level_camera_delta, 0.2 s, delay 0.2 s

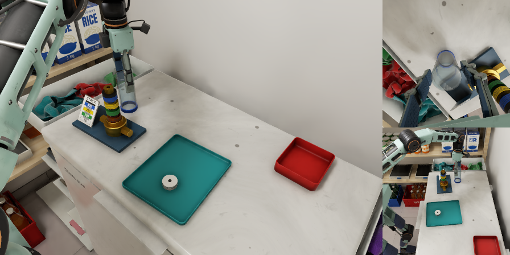R -202 494 787, 0 100 -1, 52 -1 -86, 68. Base. Camera 605, 2 66 75, 100 -3 0

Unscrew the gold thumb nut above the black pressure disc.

R500483500500499500500 B500500500
